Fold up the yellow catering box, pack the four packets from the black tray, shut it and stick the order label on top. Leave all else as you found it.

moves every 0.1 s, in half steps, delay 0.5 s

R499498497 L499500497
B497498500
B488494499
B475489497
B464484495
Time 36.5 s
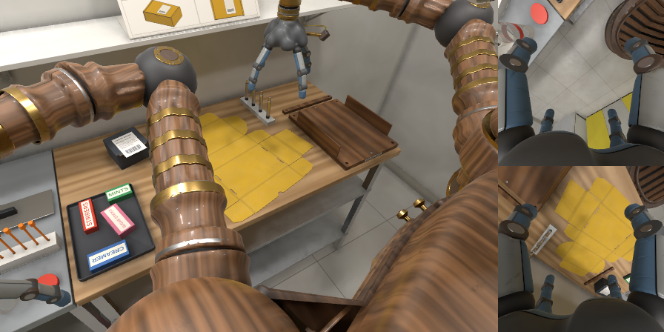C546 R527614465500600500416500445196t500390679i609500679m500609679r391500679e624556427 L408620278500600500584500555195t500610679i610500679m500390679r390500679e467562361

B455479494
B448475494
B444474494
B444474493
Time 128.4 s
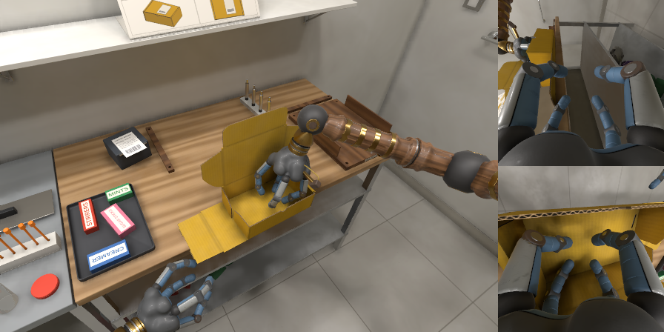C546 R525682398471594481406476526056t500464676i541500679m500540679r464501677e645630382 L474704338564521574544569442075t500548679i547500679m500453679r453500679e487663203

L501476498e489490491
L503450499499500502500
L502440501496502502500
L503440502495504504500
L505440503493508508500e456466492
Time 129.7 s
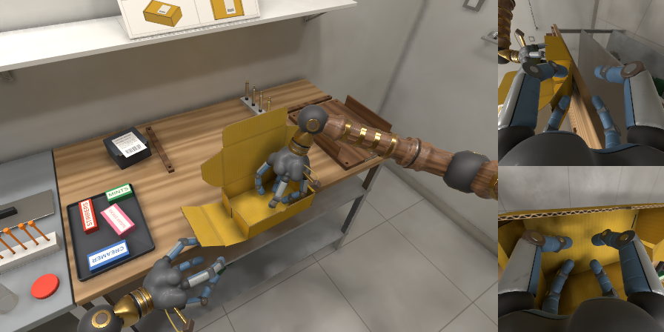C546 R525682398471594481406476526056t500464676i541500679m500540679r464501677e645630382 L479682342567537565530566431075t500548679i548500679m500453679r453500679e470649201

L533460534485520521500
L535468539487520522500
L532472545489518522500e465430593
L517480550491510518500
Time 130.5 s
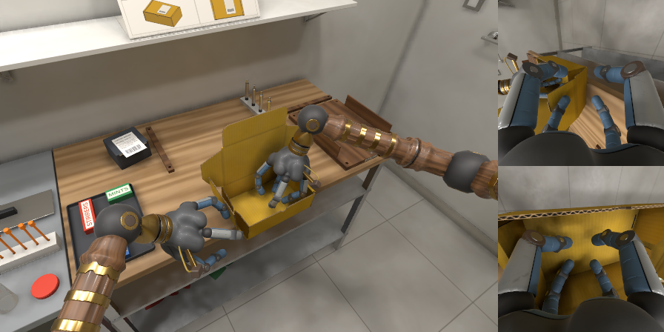C546 R525682398471594481406476526056t500464676i541500679m500540679r464501677e645630382 L490663353561571533490549413075t500548679i548500679m500453678r453500679e445616228

L520504552495486513500
L535514542494490515500
L544524531492496514500m499496502
L538536523491498515500
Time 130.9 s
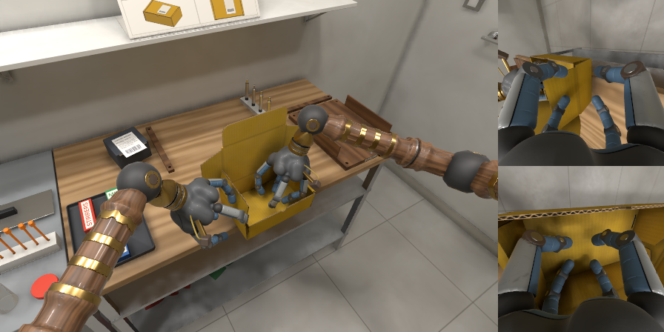C546 R525682398471594481406476526056t500464676i541500679m500540679r464501677e645630382 L490661365553580528484541410075t500548679i548500679m501453678r453500679e443607243

L528546515489500519500i501499500e513480559
L516552508486500524500e513474559
L506552501485500526500e517476561
L499544497482500526500m500499500e518472560
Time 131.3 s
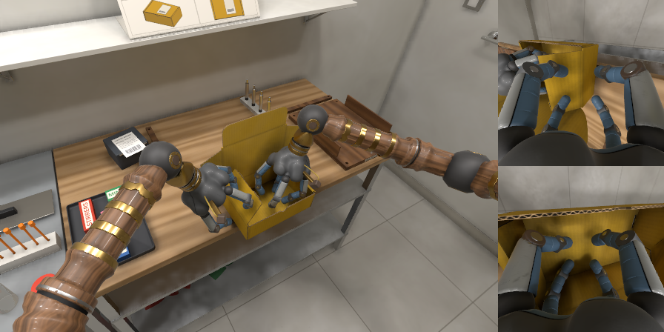C546 R525682398471594481406476526056t500464676i541500679m500540679r464501677e645630382 L494663375543586527487536407075t500548679i547501679m500453678r453500679e444602255

L496534495481500528500
L496526495482500531500i499501500m500501500
L495518497483500529500
L497508498489500519500m499502499
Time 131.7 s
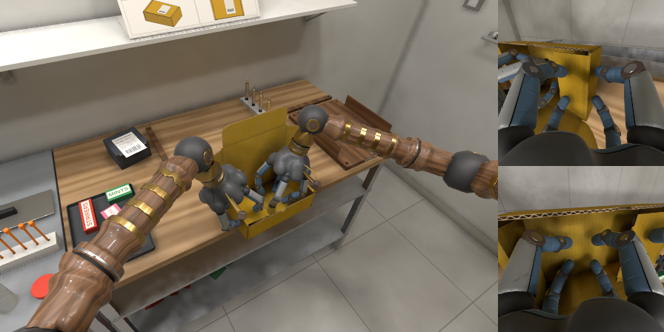C546 R525682398471594481406476526056t500465676i541500679m500540679r464501677e645630382 L498673378530594519483525405078t500548679i548500679m500450680r453500679e446597267

Li498502500m499503499
hold
Lm499503499
hold
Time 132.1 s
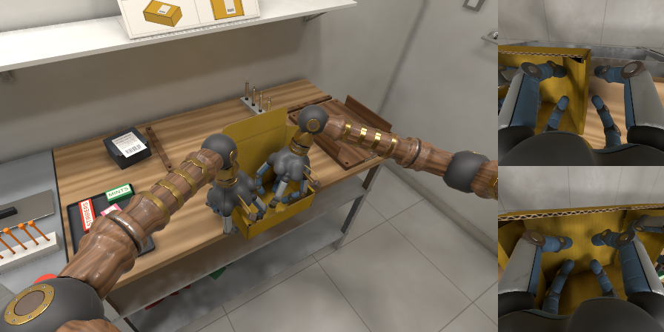C546 R525682398471594481406476526056t500465676i541500679m500540679r464501677e645630382 L497680376510599506480508402079t500548679i549499679m500449680r453500679e451590279

L501500498t500497500i499501500m499502499r502500500
Lt500495500m500501500r505500500
Lt500495500
Lt500495500r505500500
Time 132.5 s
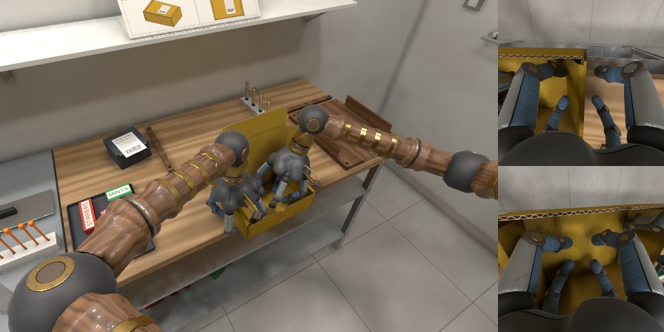C546 R525682398471594481406476526056t500465676i541500679m500540679r464501677e645630382 L496681376504600502480503402077t500548679i548500679m500451679r453500679e452589281

L498500499t500495500r505500500
Lt500495500r505500500
Lt500495500i500501500m499500500r505500500
Lt500495500r505500500
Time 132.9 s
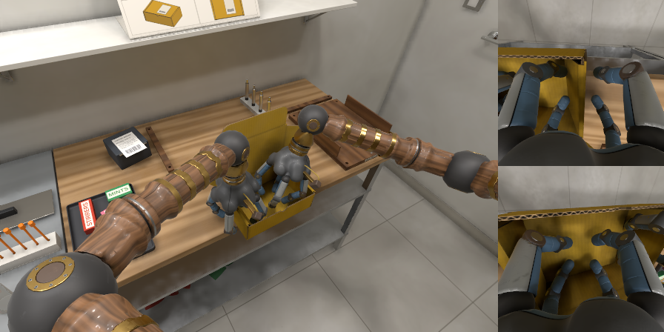C546 R525682398471594481406476526056t500465676i541500679m500540679r464501677e645630382 L496681376504600502480503402073t500543679i548500679m500451679r456500679e452589281

Lt500495500r505500500
L498500499499500502500t500495500i499500500r505500500
Lt500495500r505500500
Lt500495500r505500500
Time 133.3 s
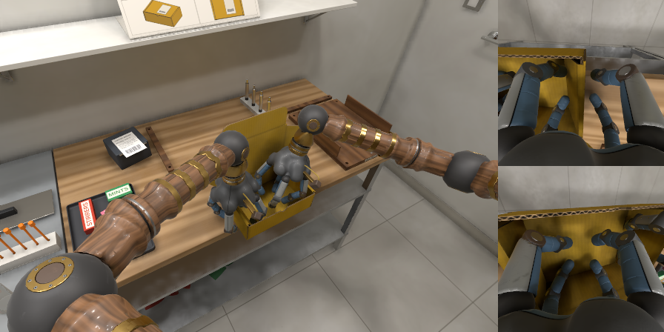C546 R525682398471594481406476526056t500465676i541500679m500540679r464501677e645630382 L496681376504600502480503402067t500537679i548500679m501451679r462500679e452589281

Lt500495500r505500500
Lt500495500r505500500
Lt500495500r505500500
Lt500495500r505500500
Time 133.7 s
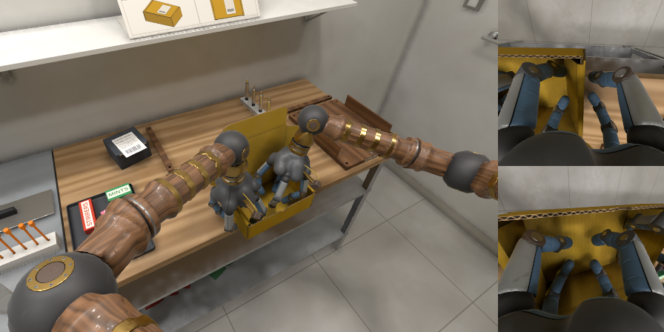C546 R525682398471594481406476526056t500465676i541500679m500540679r464501677e645630382 L496681376504600502479503402061t500531679i549500679m501451679r467500679e452589281

L498500499t500495500r505500500
L498500499499500502500t500495500r505500500
Lt500499500r506500500
Lr506500500
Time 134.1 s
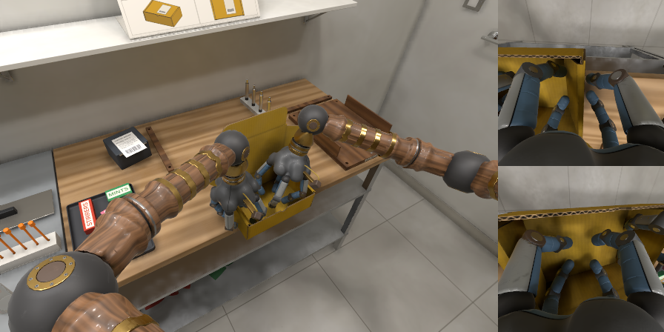C546 R525682398471594481406476526056t500465676i541500679m500540679r464501677e645630382 L496681376504600502479503402054t500525679i549499679m501451679r473500679e452589281

L498500499501500498500r506500500
L498500499504500493500t500495498i493501498m499507498r506500496
L497500498508500486500t500486493i480501493m499519494r517500489
L498502496510500483500t500480489i470501488m499529489r526499482
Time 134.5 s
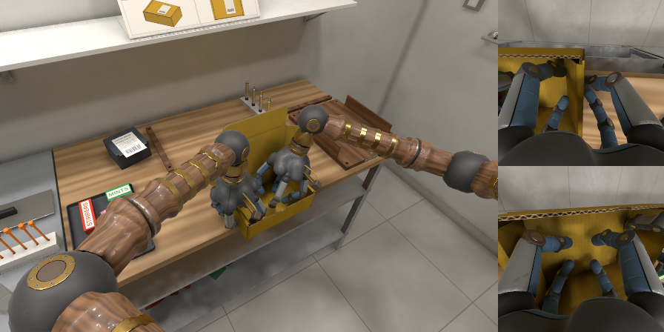C546 R525682398471594481406476526056t500465676i541500679m500540679r464501677e645630382 L496681376503600502479502402050t500521679i549499679m501451679r479500679e452589282

L498500496513500482500t500486492i481501493m499519493r519498488e486526461
L499498497513500482500t500488493
L501498498511500481500t500486491i485505494m495514494r518496488
L501498498511500481500t500485490i482507492m494517492r521496486
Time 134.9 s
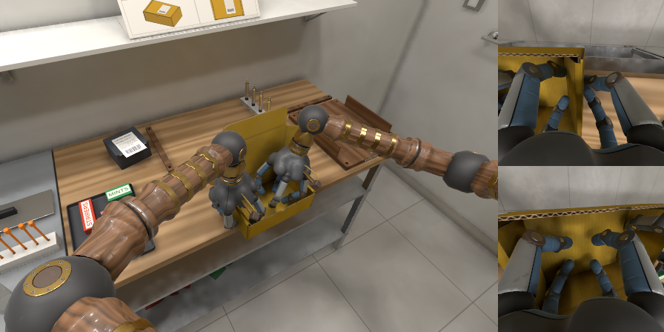C546 R525682398471594481406476526056t500465676i541500679m500540679r464501677e645630382 L495681376510599505480507402038t500516677i541499677m501458677r486502676e450591278

L501498498512500484500t500484490i481508492m493518492r522496485
L503498499509500489500i481508491m492518491r522495485
Li483507492m493516493
Lm494514493r521496486
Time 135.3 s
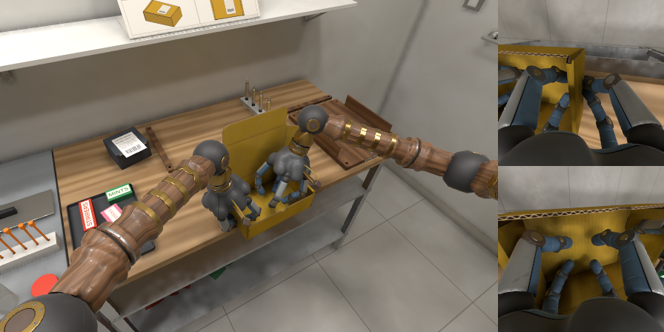C546 R525682398471594481406476526056t500464676i541500679m500540679r464501677e645630382 L495681375521597513481517403031t500514676i537496676m504463676r488503675e447597269

hold
hold
Li488503494
hold
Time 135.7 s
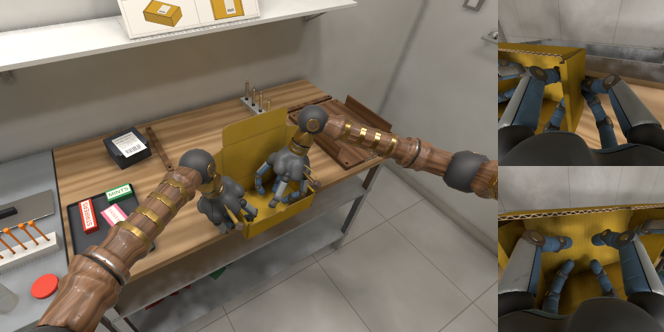C546 R525682398471594481406476526056t500464676i541500679m500540679r464501677e645630382 L494681375528594518483523404024t500511675i532500674m500467674r488502675e446601263

L507496504498502499500m496512495
L510496503492502509500
L511496504487500522500m495511494e512454561
L513496505484500527500t500487491m496512494r522498485
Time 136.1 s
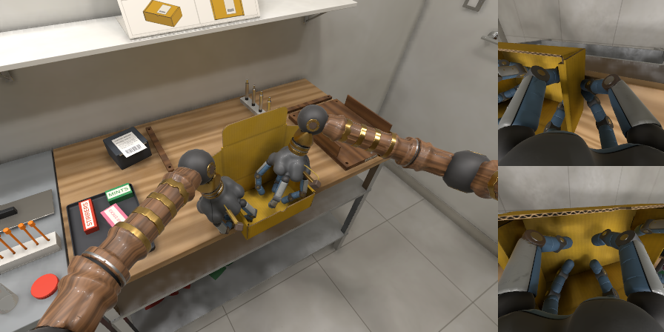C546 R525682398471594481406476526056t500464676i541500679m500540679r464501677e645630382 L494681375528594518483523404023t500511675i530501674m499469674r488502675e446601263

L513496505483500525500i490503495m496510495r522499484
L511496504486500520500t500486490i491503496r521499485
L510496503492500514500t500485490i492503497m497508497
L508498502496500507500
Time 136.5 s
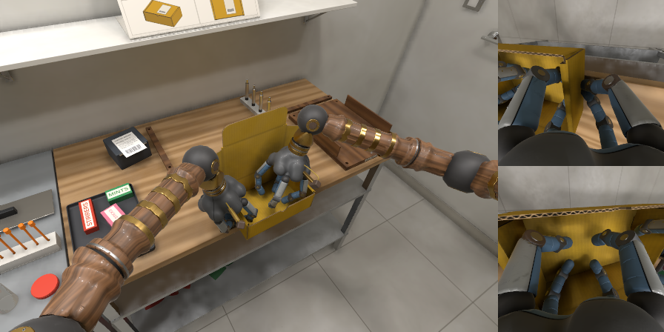C546 R525682398471594481406476526056t500464676i541500679m500540679r464501677e645630382 L494681375517598511481514403021t500511675i529501673m498470673r489501675e447596269

L506496501500500500500t500484489i494502498m498507498
L504496500506500490500
L504498500511500481500
L503498499514500476500t499484488i495502498
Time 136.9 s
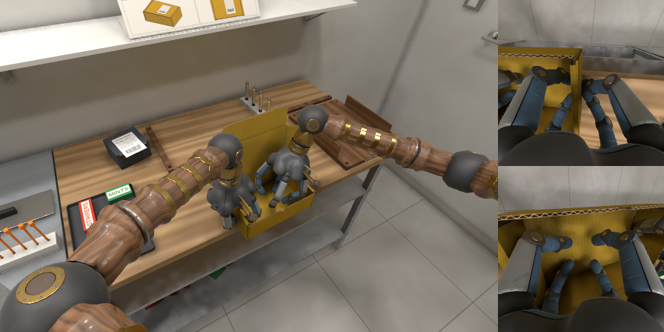C546 R525682398471594481406476526056t500464676i541500679m500540679r464501677e645630382 L495681375505600503480504402020t500511675i527502672m497472672r490501674e451589280

L503498499518500474500e485544444
L503498499519500472500t500485492i489501495m499511495r524499485
L504498500516500473500
L506498501512502479500m498512494
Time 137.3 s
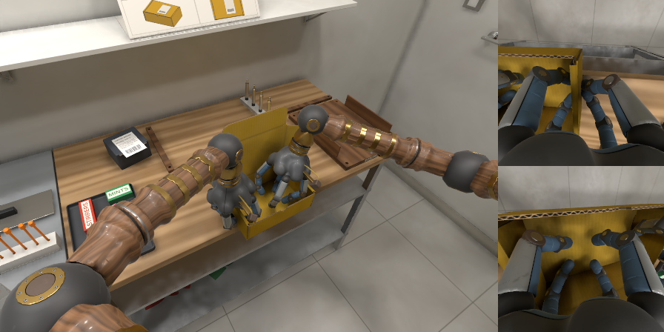C546 R525682398471594481406476526056t500464676i541500679m500540679r464501677e645630382 L494681375513599508480510403019t500510674i527502673m498472673r490501674e449592275

L508500502509502489500i489503494r526498482e500520481
L510500503504500493500i485500491m500515491r524499483
Lt500486490
L510498503501502498500
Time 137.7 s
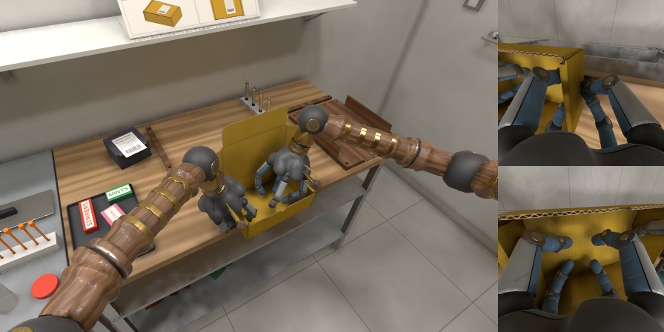C546 R525682398471594481406476525056t500464676i541500679m500540679r464501677e645630382 L494681375529594518483524404018t500509675i528500674m499471674r489501675e446601263

L510498503500502500500
hold
hold
L510498503498502503500t500490493i489502494m498511494r520499487
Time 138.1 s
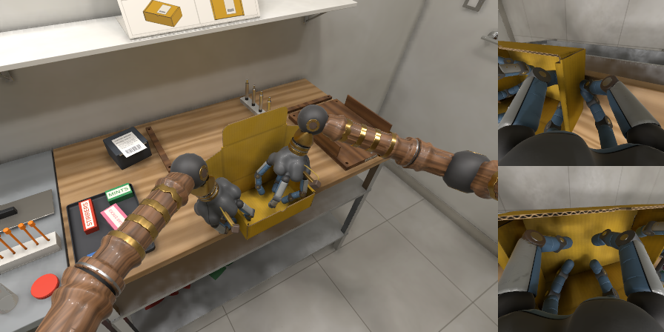C546 R525682398471594481406476525056t500464676i541500679m500540679r464501677e645630382 L494681375533592521485527405018t500509675i527498674m502472674r489501675e446603260

L511496504494502510500t500506499i499502499m498502499r500499496
L511494504493502512500t500523503i511502504m498490504r479499502
L511494504490500513500t500528504i516502506m498485506r475498503
L506496501489500514500t500524503i516501506m499485506r470498505
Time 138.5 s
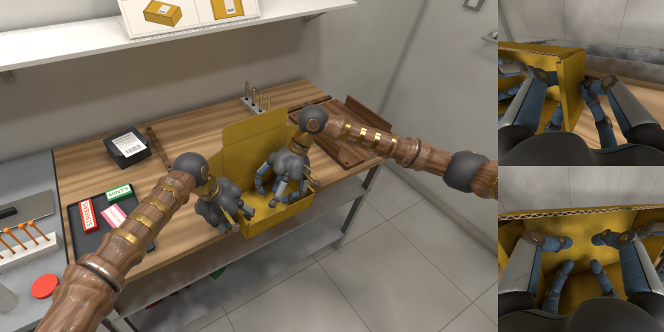C546 R525682398471594481406476525056t500464676i541500679m500540679r464501677e645630382 L494681375531593520484526405017t500509675i527498673m502472673r489501675e446602261

L502496501491500515500t500514501i508500503m500492503r482500503
L503496499492500514500t500505501e511470539
L504496500492500514500t500502501r498500501
L503496502491500515500
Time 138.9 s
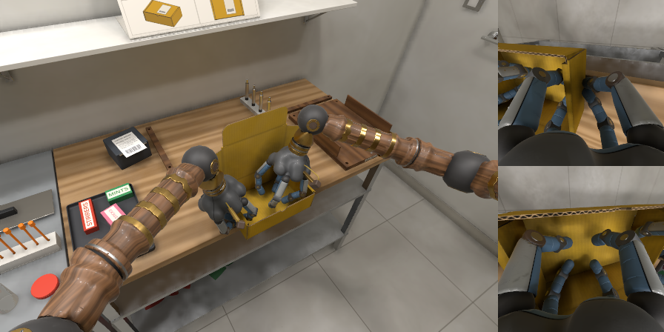C546 R525682398471594481406476526056t500465676i541500679m500540679r464501677e645630382 L495681376523596514481519404043t500529677i534500676m500466676r475500676e447598267

L502492504491500515500
L499478506493500512500
L497462510493500508500
L496450507495500504500
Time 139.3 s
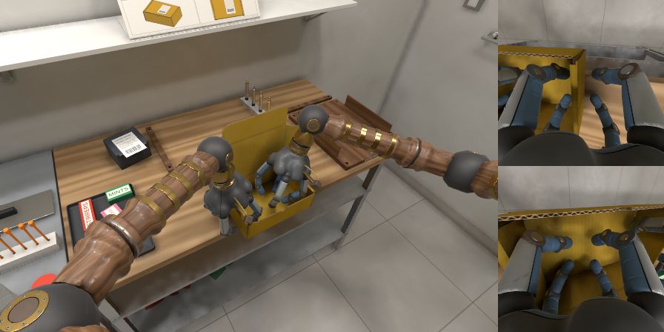C546 R525682398471594481406476526056t500465676i541500679m500540679r464501677e645630382 L495680376513599508480510403064t500542679i542500679m500458679r458500679e449591275

L498446503e501468510
L490444497e496468500
L483448490e492474490
L475470483e488484481
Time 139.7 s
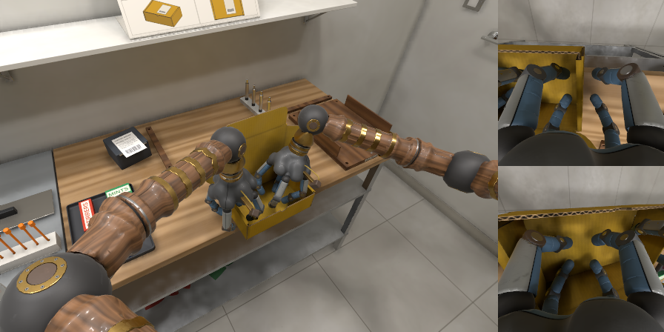C546 R525682398471594481406476526056t500465676i541500679m500540679r464501677e645630382 L494675377504600502479503402064t500542679i542500679m500458679r458500679e451586281

L473496479
L482514487
L495522497
L500524500
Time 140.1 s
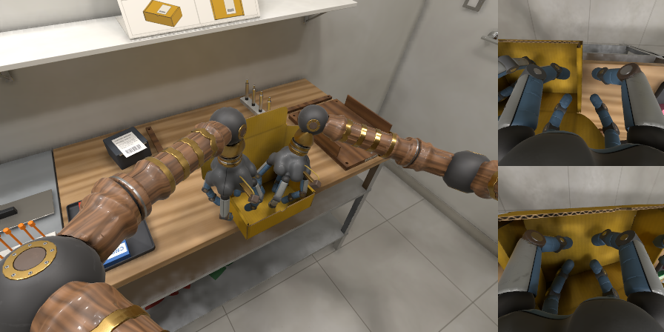C546 R525682398471594481406476526056t500465676i541500679m500540679r464501677e645630382 L492664377503600501479502402064t500542679i542500679m500458679r458500679e450579280

L499526497499500502500
L499526497
L498526496
hold
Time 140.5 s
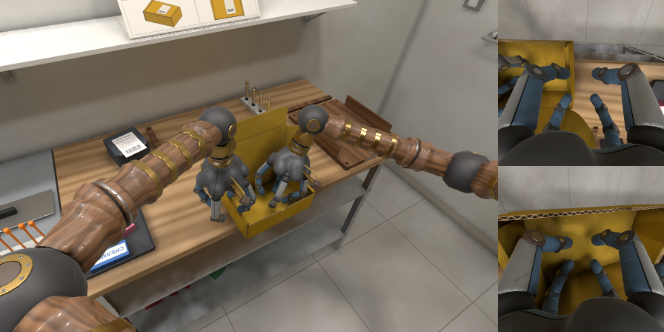C546 R525682398471594481406476526056t500465676i541500679m500540679r464501677e645631382 L489665374504600502479503402063t500542679i542501678m500459678r458500679e448579277

Lm502497502
L496520495t500503500i505498503m502494503r497500500
R497508498 L494504494t500508500i512497503m502486503r492500500
R497502498 L492484493t500514500i520497503m502479503r486500500
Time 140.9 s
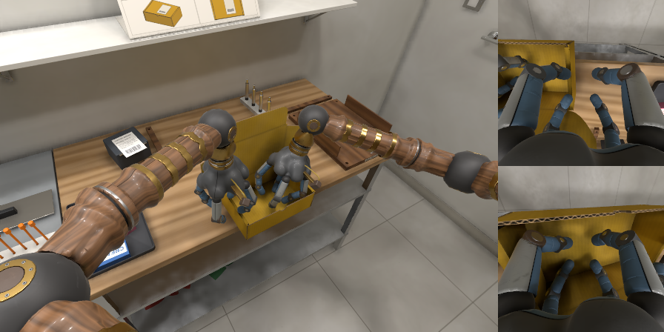C546 R525682398471594482406476525056t500465676i541500679m500540679r464502677e645630382 L489665374505600503479504402062t500542679i541501677m499460677r458500679e448581277

R498498496 L492472493t500517500i527499501m500471501r483500500e498476499
R499496495501500503500 L492468490i517501499m500482499
R495496492505500496500 L487478487i505502499m499495499r492500500
R488494488510500487500 L480490486i498502499m499503499
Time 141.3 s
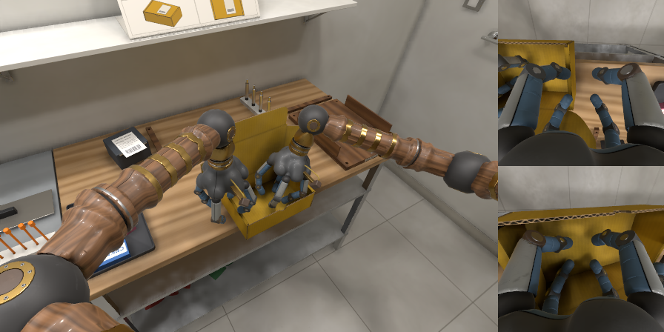C546 R525682398471594481406476526056t500465676i541500679m500540679r464501677e645631382 L488665374505600502479503402068t500545679i543499678m501458678r455500679e448580276

R479494485517500480500 L474496485500498500500i496501500m499505500
R474496485523500474500t500498500i501500500m500502500r498500500 L468498483500496500500
R474496485525500473500t500499500e426450514 L462498482499494502500e491498483
R477496488528500480500 L456498480499494502500e492498481
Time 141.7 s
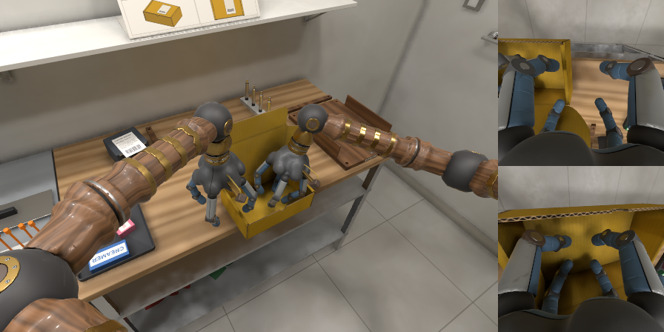C546 R524681398472594482406477525059t500461678i541500679m500540679r460500678e644629382 L486660372503600501479502402109t500561679i566499679m501433679r439500679e446576274

R484496500530500492500 L451498477500494500500e489498472
R489498507529500506500 L447498475500492500500
R489500519523500512500 L444498473499492502500
R483500532518500513500 L441496474499492502500
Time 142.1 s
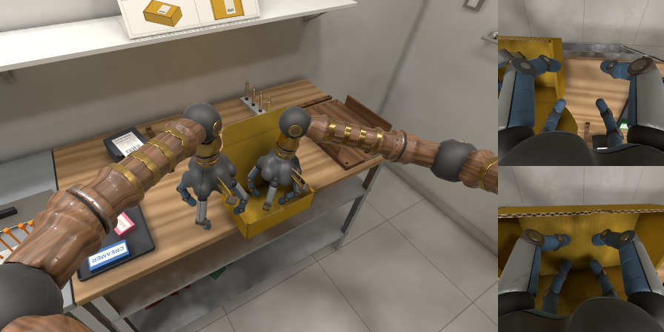C546 R520681396490599497403490523063t500458679i541500679m500541679r458500678e631621385 L478660369503600501482502402105t500562679i562500679m500438679r438500679e444576270

R476502544509502508500 L437500474499490502500e492498474
R470500554 L432500473499490502500e492496474
R467498559502502501500 L432498473499490502500e493498480
R468500558 L435500473499490502500e494502475
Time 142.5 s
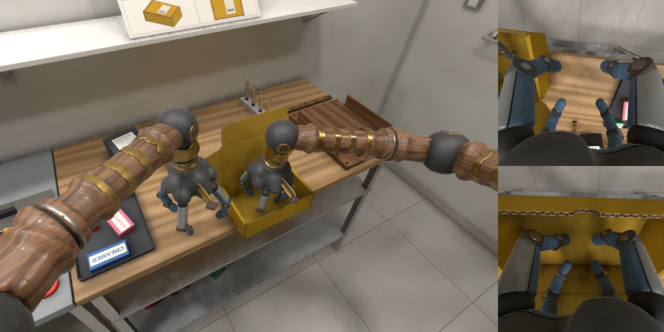C546 R515680399488597519403484520064t500458679i542500679m500542679r458500678e628618386 L465659363502600501488501401104t500562679i562500679m500438679r438500679e441575262

R475496550502502501500 L441496474499492502500
R484494535500502500500 L445498474499492502500
R497480510496502500500 L451498477499492502500
R508460491490502497500 L453496481499492502500
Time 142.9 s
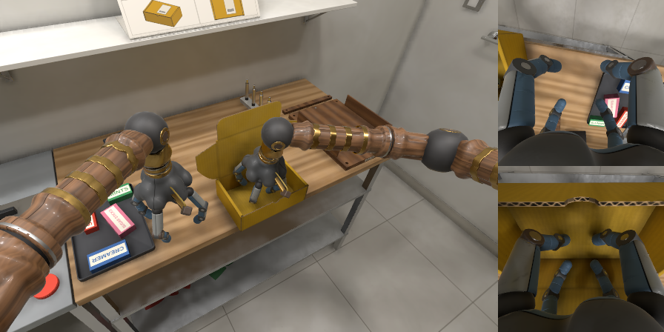C546 R508681411487597522404482521064t500458679i542500679m500542679r458500678e623616386 L449660358502600500495500400104t500562679i562500679m500438679r438500679e439575255

R516436481486500492500 L461496484501494503500e498496499
R515418479485500491500e478454513 L470498487501496503500
R512408479485500491500 L478498489
R513406482485500491500 L488496493499498502500
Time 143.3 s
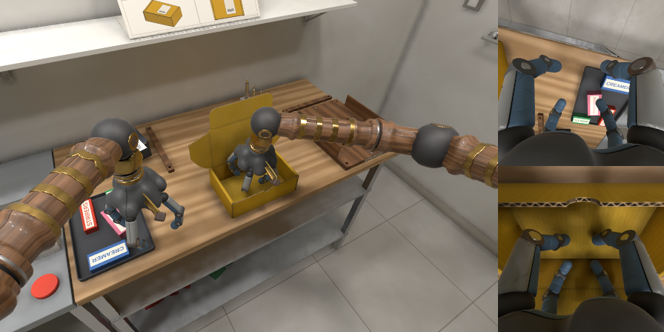C546 R505679417488597521404483523064t500458679i542500679m500542679r458500678e617612385 L438659353501600500501500400104t500562679i562500679m500438679r438500679e438575249

R519430484484500495500
R526452488484500500500 L500498500
R539464493485498502500
R550466498483498506500
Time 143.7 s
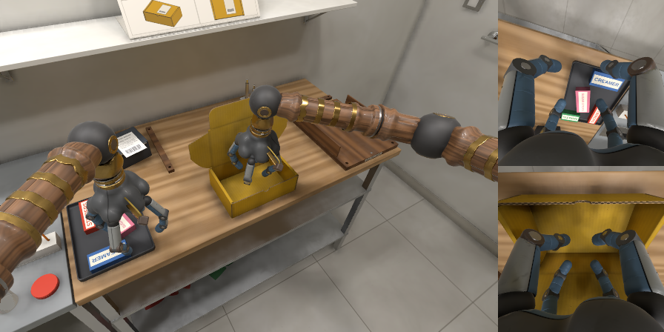C546 R507663413494599511403491525064t500458679i542500679m500542679r458500678e615603388 L431659350500600500504500400104t500562679i562500679m500438679r438500679e437573246

R565470504482500510500e562512514
R575472510482500515500e576520513
R589476516482500519500e593532509
R598480519482500522500e602542501
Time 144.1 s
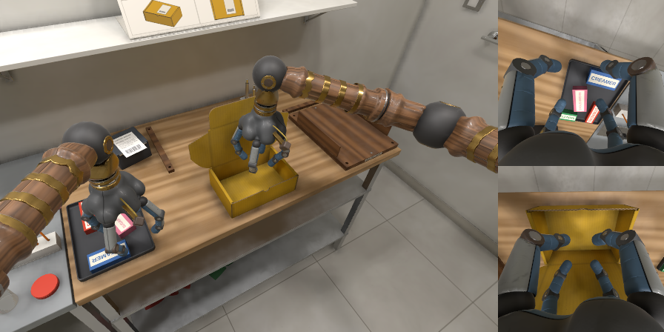C546 R514650410494600498403495524064t500458679i542500679m500542679r458500678e618600390 L429659350500600499504499400104t500562679i562500679m500438679r438500679e437573247

R605482523481500524500e606548491
R608486525482500526500e605554481
R609490528483502529500e603556473 L504498498
R609492528483502529500e594552468
